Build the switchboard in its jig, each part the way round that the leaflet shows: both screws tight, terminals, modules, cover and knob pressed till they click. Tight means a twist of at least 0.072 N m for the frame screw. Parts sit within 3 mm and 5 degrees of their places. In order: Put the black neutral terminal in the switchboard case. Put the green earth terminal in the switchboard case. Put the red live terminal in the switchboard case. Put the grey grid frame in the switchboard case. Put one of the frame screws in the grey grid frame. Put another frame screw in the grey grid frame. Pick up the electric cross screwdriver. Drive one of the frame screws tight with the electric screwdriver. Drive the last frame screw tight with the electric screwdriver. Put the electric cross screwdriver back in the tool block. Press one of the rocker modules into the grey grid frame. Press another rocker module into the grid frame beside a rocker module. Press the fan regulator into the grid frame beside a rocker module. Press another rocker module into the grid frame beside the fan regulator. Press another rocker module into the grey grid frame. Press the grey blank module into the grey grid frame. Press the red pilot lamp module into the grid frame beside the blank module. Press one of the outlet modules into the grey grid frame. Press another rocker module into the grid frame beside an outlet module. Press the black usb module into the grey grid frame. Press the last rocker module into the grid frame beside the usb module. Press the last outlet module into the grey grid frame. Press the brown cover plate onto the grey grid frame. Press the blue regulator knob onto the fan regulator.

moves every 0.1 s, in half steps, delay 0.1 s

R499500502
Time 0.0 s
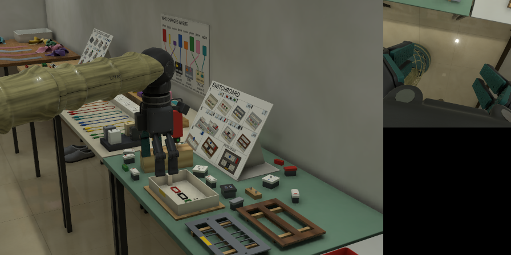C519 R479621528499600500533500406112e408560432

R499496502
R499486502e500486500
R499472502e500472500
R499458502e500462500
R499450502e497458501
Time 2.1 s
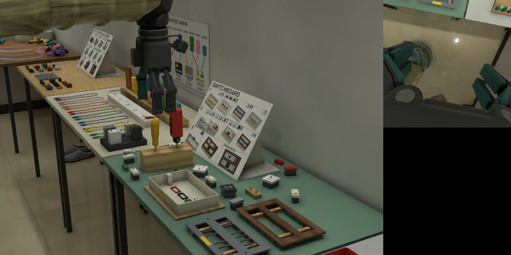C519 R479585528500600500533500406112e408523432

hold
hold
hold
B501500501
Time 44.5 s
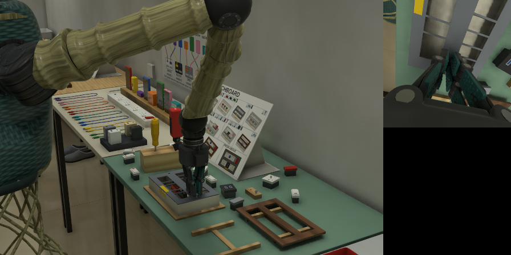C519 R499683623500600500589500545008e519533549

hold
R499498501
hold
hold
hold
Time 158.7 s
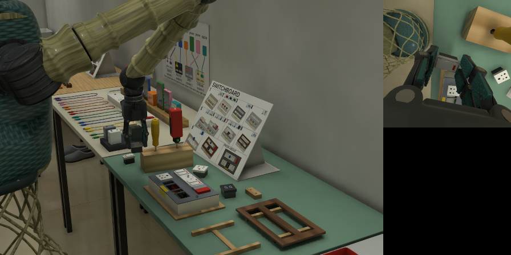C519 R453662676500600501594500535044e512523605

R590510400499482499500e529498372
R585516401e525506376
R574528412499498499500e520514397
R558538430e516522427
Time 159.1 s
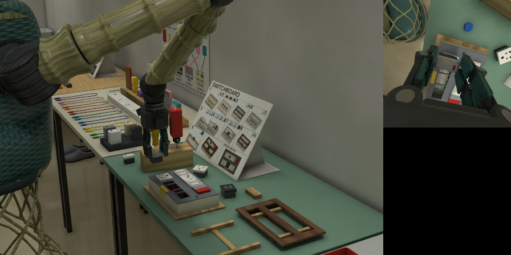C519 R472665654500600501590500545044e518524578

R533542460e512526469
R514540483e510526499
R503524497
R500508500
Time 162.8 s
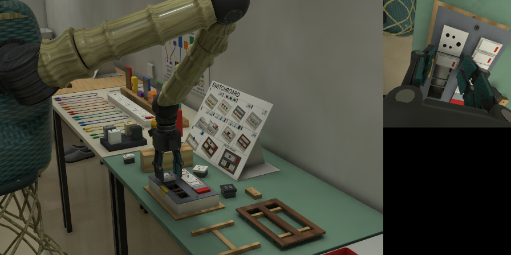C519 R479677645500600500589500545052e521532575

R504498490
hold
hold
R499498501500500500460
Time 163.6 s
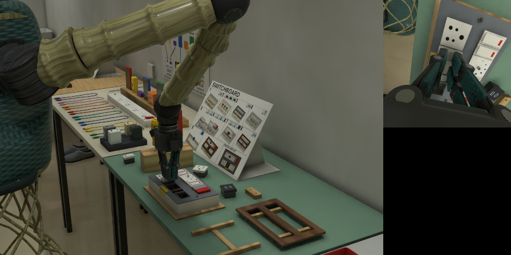C519 R479677644500600500589501545000e521531574

hold
hold
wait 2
R499500501
R499504501
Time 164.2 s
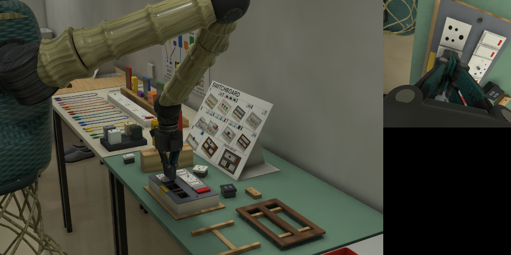C519 R479677644500600500589501545000e521531574

R500508500
R500510500
R500510500
R500512500
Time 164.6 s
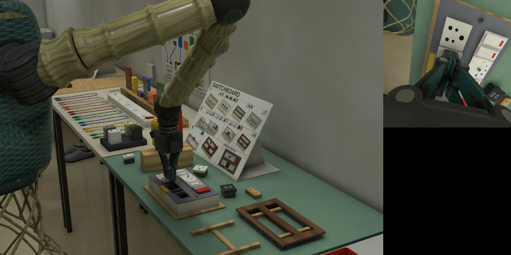C519 R479679644500600500589500545000e521532574

R500514500
R500516500
R500518500
R500520500
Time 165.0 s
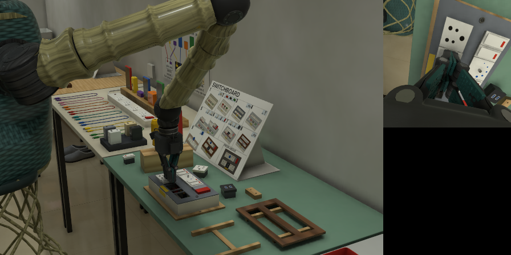C519 R479680644500600500589500545000e521534575

R500518500
R500520500e507520504
R500524500
R501500501500500500500
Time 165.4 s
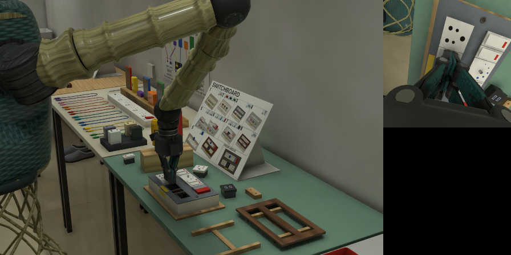C519 R479681644500600501589500545000e522535574

R500500500
hold
hold
hold
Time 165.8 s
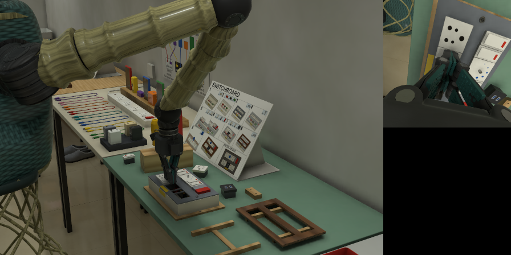C519 R479681644500600501589500545000e522534574

hold
R503484500
R511468500497502500510
R540460501497506500509
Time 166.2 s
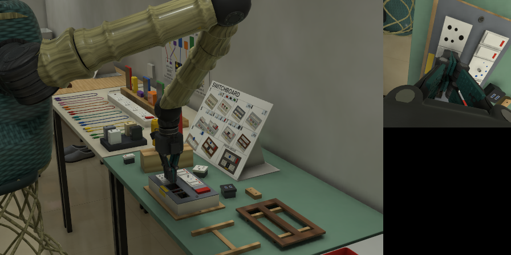C519 R481677644500600500590500544004e521531573

R575464503500508500522
R607476502500512500500e495490443
R624490502500516500538e501508449
R631502504500518500500e504518463
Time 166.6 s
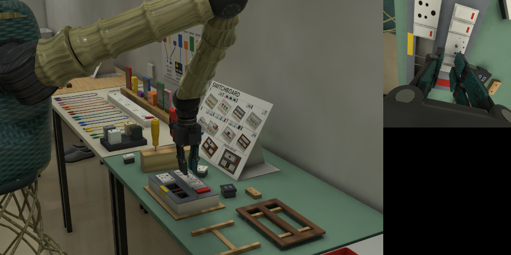C519 R502672644499600500593501536045e519529562

R629512504499516499513e508524476
R607526502499512499500e510532493
R582536502499510499500e513536504
R548542501e511530514
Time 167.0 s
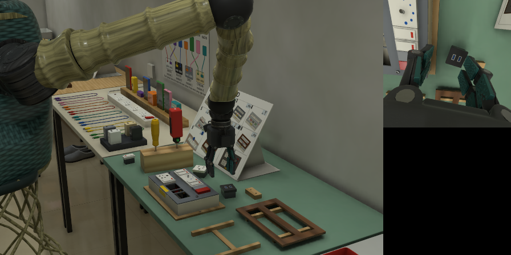C519 R525677644499600499596502527058e522536559

R518538502500502497500e508522520
R501524501e504510513
hold
hold
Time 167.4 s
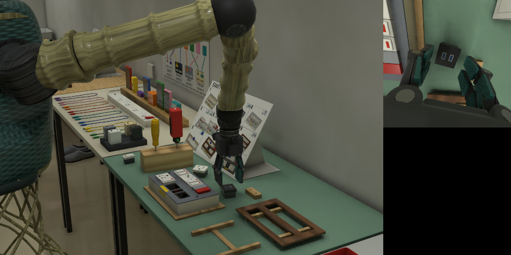C519 R528683644500600499597501526058e523539562

hold
R499518501503502500500
R500536503
R499536501
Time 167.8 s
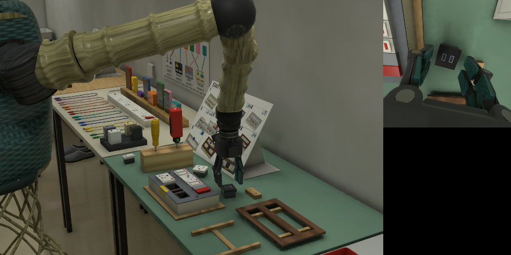C519 R528686644500600500597500525058e523541563

R499522501500500500476
R499510501
hold
hold
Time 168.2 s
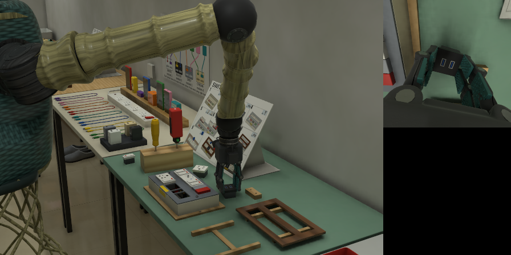C519 R528689645500600500597500525044e524542565

hold
hold
R499480499e497492486
R494454500500498500500e492476474
R475426497501494499500e485456467
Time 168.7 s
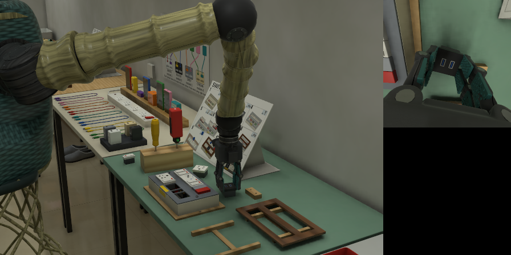C519 R527685644500600500597500525044e523540562

R448412492500490500500e480444461
R413420490500486500500e478444471
R383442485497484500500e480450488
R367466483497484500500e487462501
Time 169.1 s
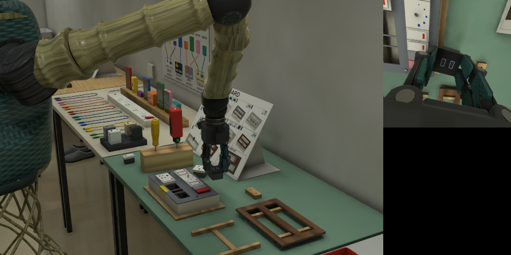C519 R510669642501600501594499535044e519528556

R366484482499484501500e491476517
R382504483500488503500e498490530
R405518488500492503500e505504537
R442530492499494501500e511518534
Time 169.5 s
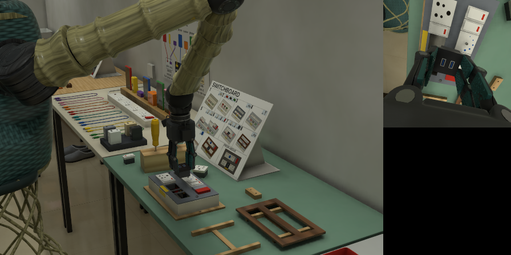C519 R485668639501600501590499543044e518525562

R475536497499496501500
R493524498
hold
hold
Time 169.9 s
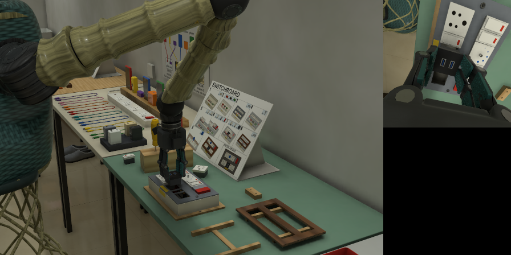C519 R482674638500600500590500545044e519528565

hold
R499500501
R497504503
R497508503
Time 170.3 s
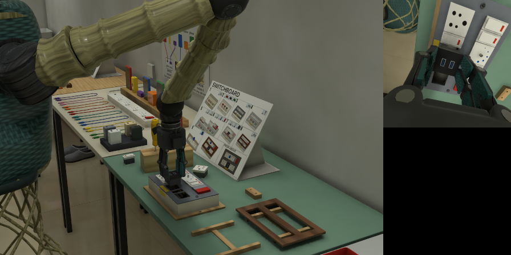C519 R482674638500600500590500544044e520528566

R499510501
R499510501
R499510501
R500510500
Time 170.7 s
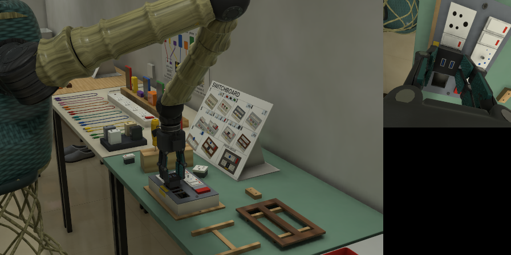C519 R481676639500600500590500545044e520530567

R500510500
R500510500
R499510501
R499514501
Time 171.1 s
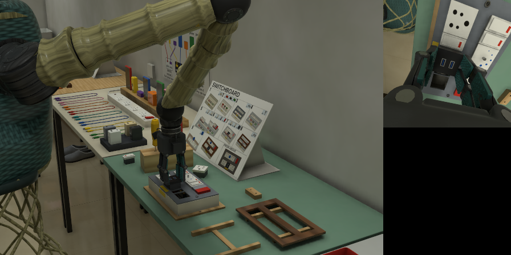C519 R482678638500600500590500545044e521531569

R499512501
R499510501
R499510501
R499510501
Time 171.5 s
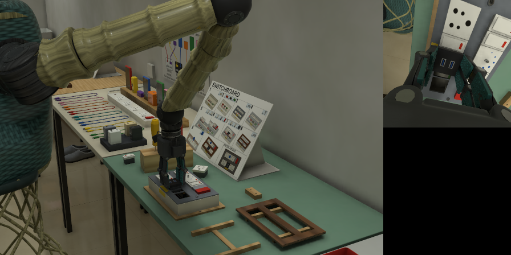C519 R482681638500600500589500545044e521533570

R499510501
R499510501e504514499
R499512501
R499514501
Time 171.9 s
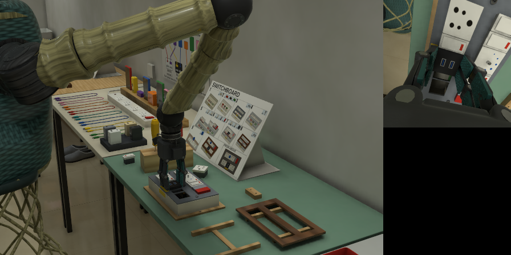C519 R482682638500600500589500545044e522535570

R499520501
R499522501
R499500501
hold
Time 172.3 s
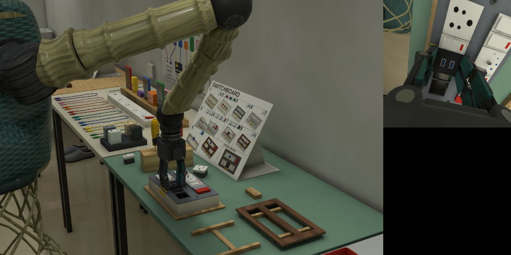C519 R482683638500600500590500544044e522535570

hold
hold
hold
hold
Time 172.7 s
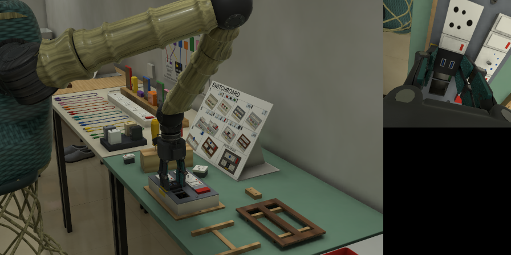C519 R482683638500600500590500544044e522535570

hold
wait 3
R499500501500500500510
R499500501500500500508
hold
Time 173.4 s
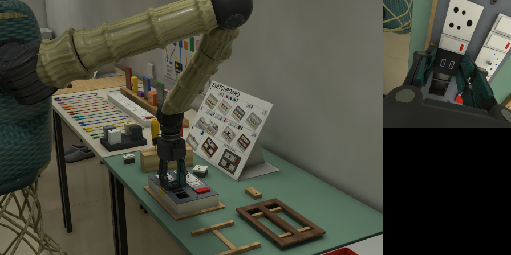C519 R482683639500600500590500544054e522535571

hold
R500492500500498500500
R499476501500494500500
R487458510500482500506
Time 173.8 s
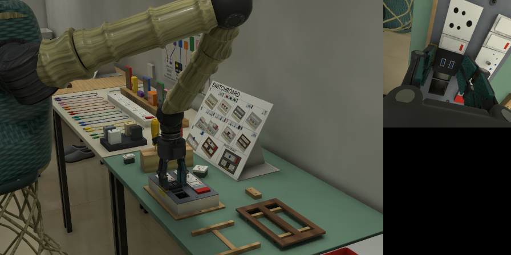C519 R482681639500600500589500546052e521533570

R461442532500458500500e481448532
R438436554500434500500e475442566
R424444571500416500500e468444594
R419458578500408500500e464454610
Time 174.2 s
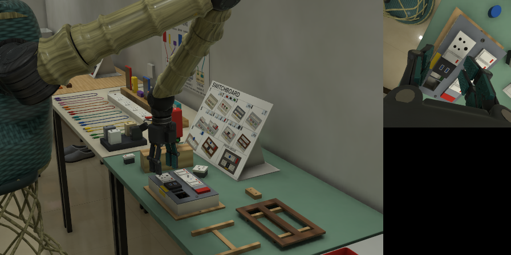C519 R470668649500600501559499581058e516521583

R423470576500404500500e464468610
R429478576500404500500e465478605
R436488578500404500500e467490598
R440494582501404501500e468502591
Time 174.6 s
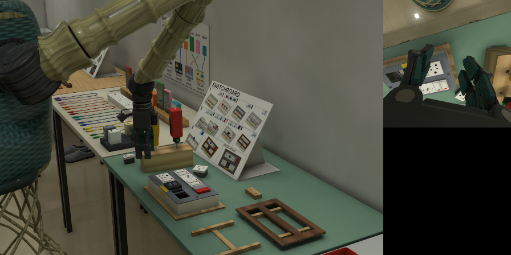C519 R455663665501600500491500600058e508515606

R446500585500404503500e471510586
R453504587501404501500e473516582
R459512587501404501500e477528577
R463514591500404500500e480534572
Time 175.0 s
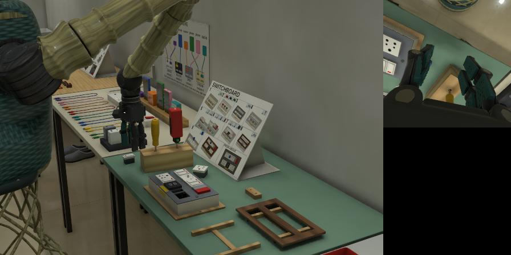C519 R444664684500600500427500568058e501519625

R468518594501406499500e483546569
R473522598503406500500e485550565
R475526604501406501500e482554565
R477532606501410501500e482566565
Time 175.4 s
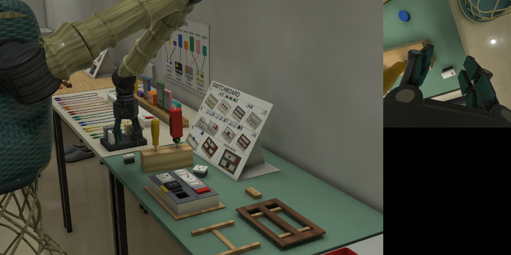C519 R438669706500600499400500503058e497530641

R478544599503418500500e482572562
R486552583503432500500e482570556
R491552551503456500500e488558539
R497542520503478500500e493534521
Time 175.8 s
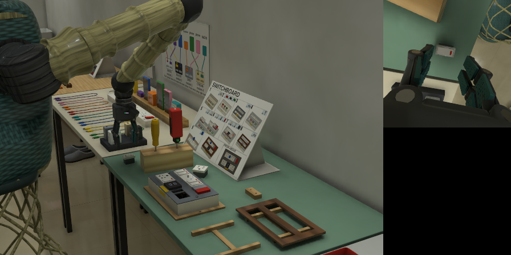C519 R434679723499600499411499455058e493544652

R500524503e497516508
R503504500501498499500e500502500
Re501500499
hold
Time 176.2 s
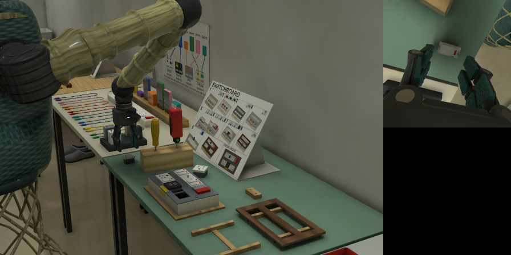C519 R434682724500600500413500451058e493546653

R500504500
R501524499
R503538497501502499500
R503536497
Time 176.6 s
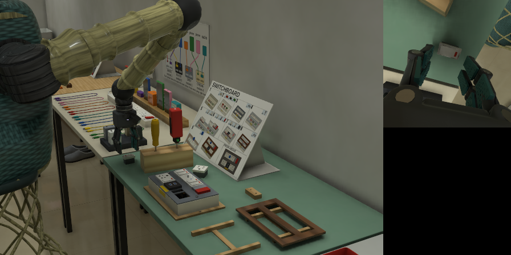C519 R435686723500600500412500452058e492549655

R503524500500500500476
R500512500
hold
hold
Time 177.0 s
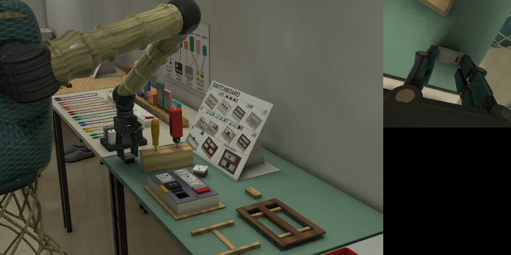C519 R435689723500600500412500452044e492551656

hold
hold
R500480500500504500500e504492493
R500458497500510500500e507474485
R503428486500528500500e509446472
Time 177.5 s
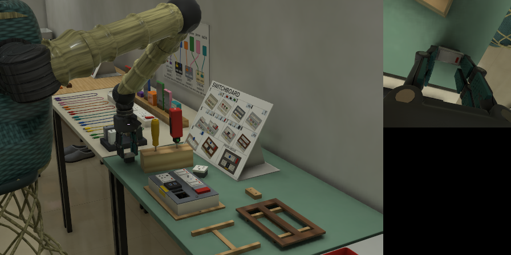C519 R435685723500600500411500455044e493548654

R508408468500548500500e512422455
R520408440500568500500e518410438
R527422410499580501500e523412423
R533446393499588501500e524422418
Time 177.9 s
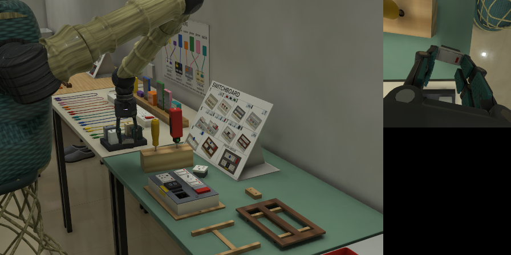C519 R439667711500600501400500501044e496530641

R536470388499590501500e521436421
R536484390499590501500e518448427
R535490392497592500500e517456428
R537492395497592500500e520462425
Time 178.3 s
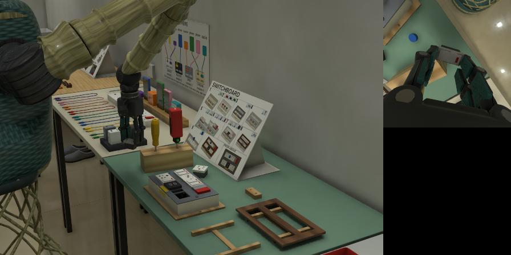C519 R446662687500600501423499564044e501517625

R544492399499592501500e521468418
R554492406499592501500e523474411
R563492415499590501500e525480404
R574492424497590500500e525486399
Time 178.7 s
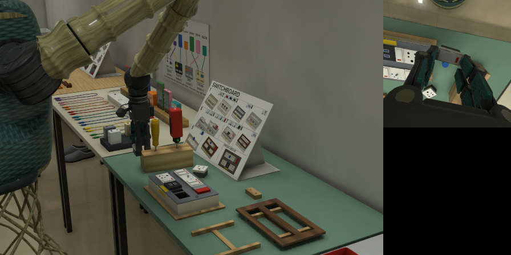C519 R458660667500600501481499598044e506511605

R582494427497590500500e522490396
R579502418497592500500e521496391
R574508407499590499500e518502386
R570516397499588499500e517510382
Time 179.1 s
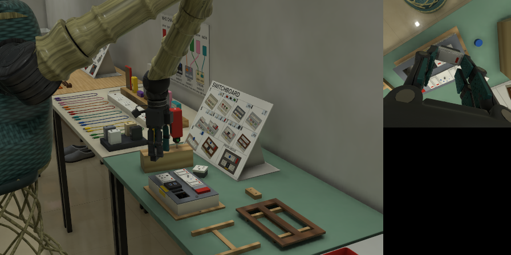C519 R474660649500600501547500588044e511511580

R566524395499584499500e515518380
R554538409499572499500e516532404
R540550429499554499500
R522550459499534499500
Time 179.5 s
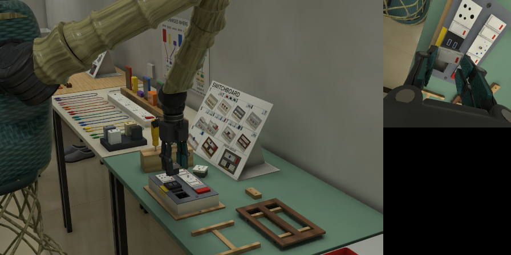C519 R486668629500600501586500552044e514517559

R509542486499518499500
R501524499
hold
hold
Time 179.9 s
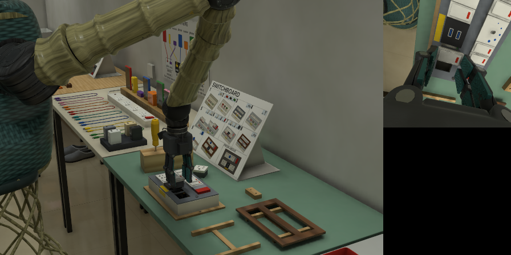C519 R487674628501600500589499545044e516522559

hold
R500500500
R500504500
R499506501
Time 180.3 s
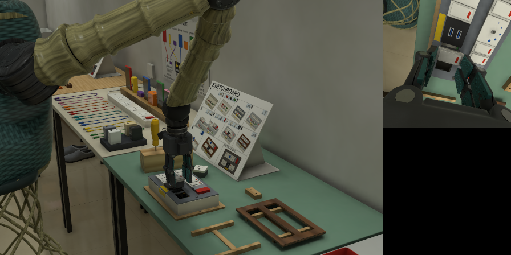C519 R487674627501600500589499545044e517522559

R499508501
R499510501
R500512500
R500512500
